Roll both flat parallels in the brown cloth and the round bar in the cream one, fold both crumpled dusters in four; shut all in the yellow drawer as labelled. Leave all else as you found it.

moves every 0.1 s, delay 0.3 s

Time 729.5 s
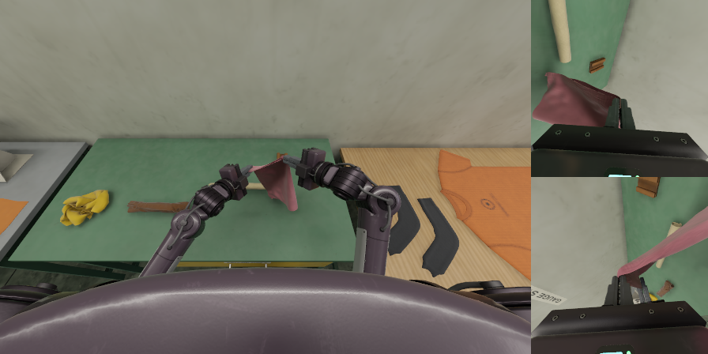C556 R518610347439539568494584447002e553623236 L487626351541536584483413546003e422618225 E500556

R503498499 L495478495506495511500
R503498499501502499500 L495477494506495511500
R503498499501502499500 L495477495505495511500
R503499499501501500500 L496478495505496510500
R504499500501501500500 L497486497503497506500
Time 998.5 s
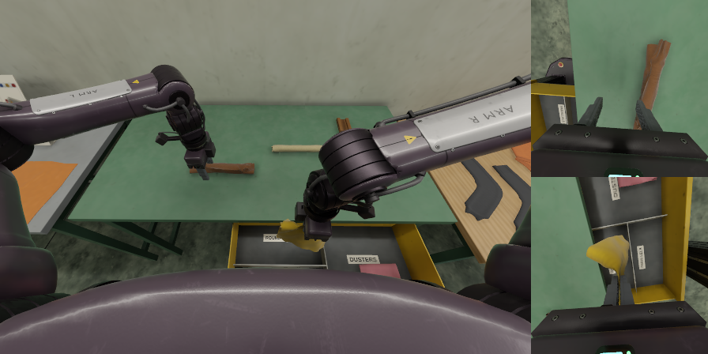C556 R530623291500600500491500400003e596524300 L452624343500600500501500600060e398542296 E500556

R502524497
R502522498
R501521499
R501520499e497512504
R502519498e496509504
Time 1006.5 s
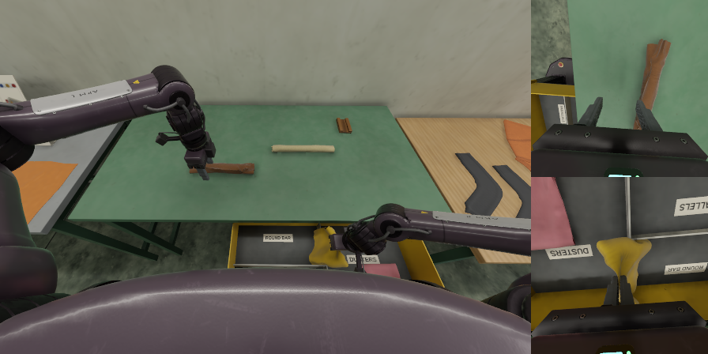C556 R570671292500599514400500499003e629558263 L452624343499600500501500600060e398542296 E500556

R511507498
R511507498
R511507498
R511507498
R511508498
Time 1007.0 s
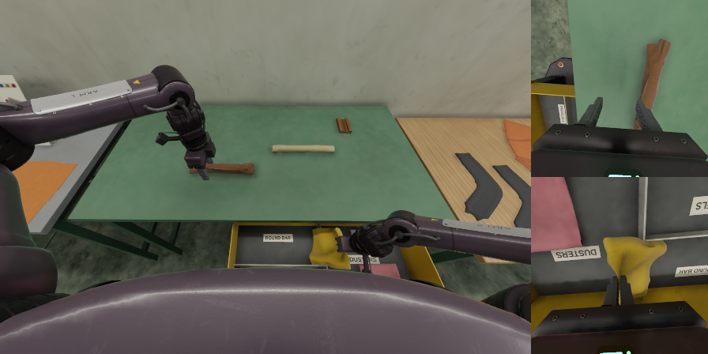C556 R576675291500599514400500499003e631557258 L451624343499600500501500600060e398542296 E500556

R510508498
R509507499
R505504499
R502501499
hold
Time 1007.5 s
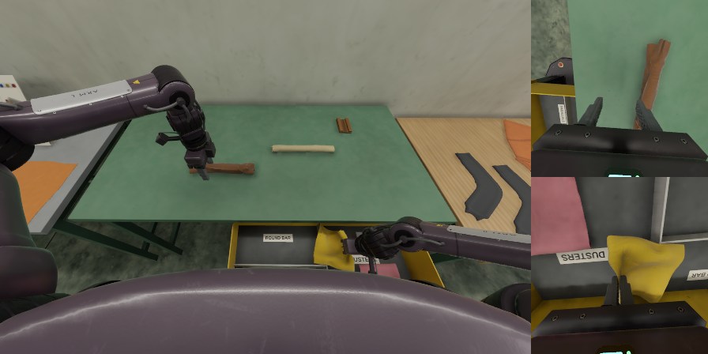C556 R582680291500599514400500499003e631557256 L451624343499600500501500600060e398542296 E500556

hold
hold
hold
R499499499
R498499500
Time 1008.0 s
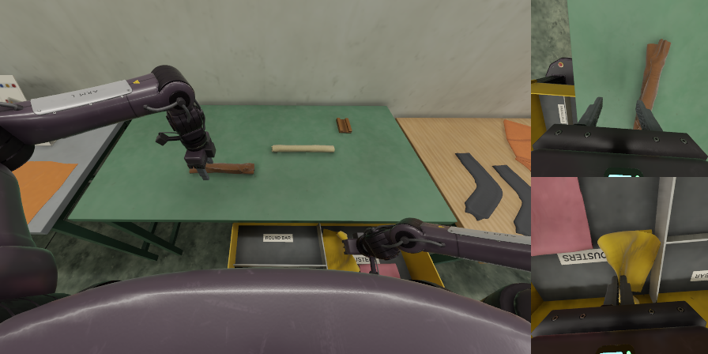C556 R582680291500599514400500499003e631557256 L451624343499600500501500600060e398542296 E500556

hold
hold
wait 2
R505503499
R511507499
R512508498
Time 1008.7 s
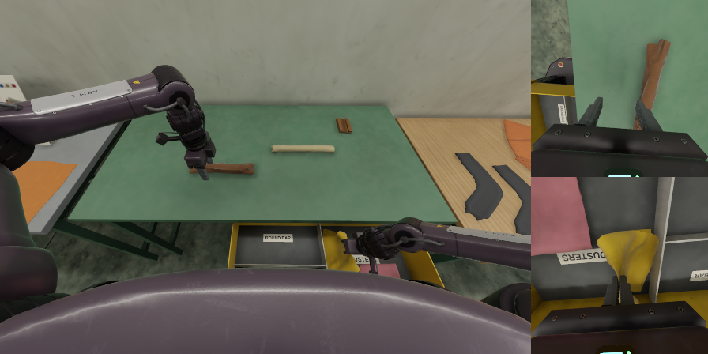C556 R582680291500599514400500499003e631557256 L451624343499600500501500600060e398542296 E500556

R511508499
R511508499
R511507499
R510507499e500504497
R509507499
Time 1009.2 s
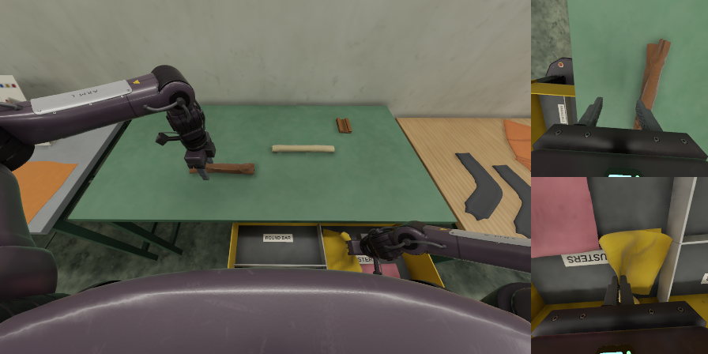C556 R588685291500599514400500499003e631558255 L451624343499600500501500600060e398542296 E500556

R509507498
R509506500
R508506499
R509506499
R508506499
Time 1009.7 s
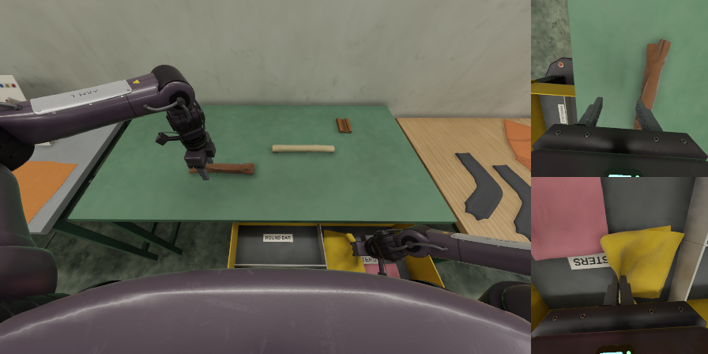C556 R594689291500599514400500499003e631559254 L451624343499600500501500600060e398542296 E500556

R507506499
R506505499
R505505499
R503505499
R502505500
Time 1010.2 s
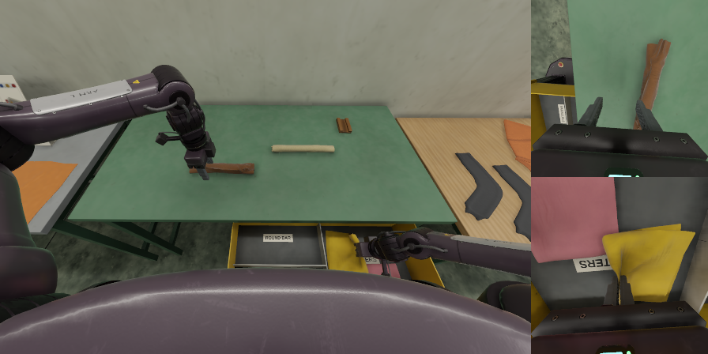C556 R598692291500599514400500499003e631560255 L451624343499600500501500600060e398542296 E500556

R502505499
R502504499
R501504499
R500504499
hold
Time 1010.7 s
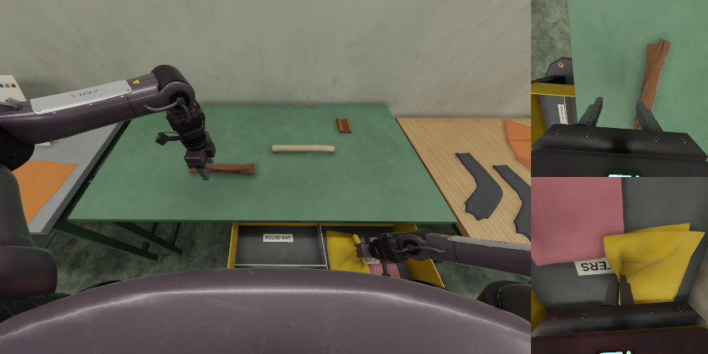C556 R600696291500599514400500499003e630561256 L451624343499600500501500600060e398542296 E500556

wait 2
R500499500500500500510
R501499500500500500509
R502499499
R502499499500501500510
R502499499
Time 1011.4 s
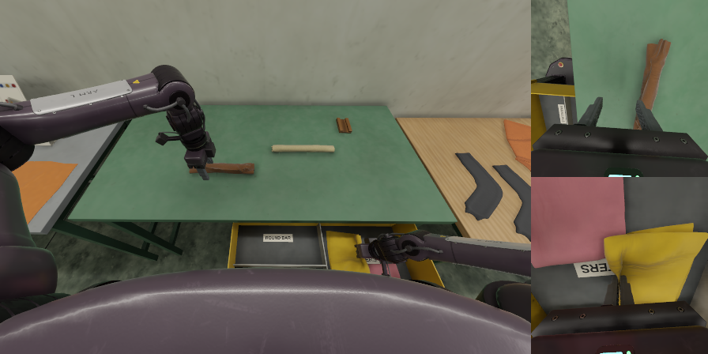C556 R600697291500599514400500499008e630562257 L451624343499600500501500600060e398542296 E500556

R502499499500500500511
R502499499
R503499499501500500517
R504499499
R504499499500500499505
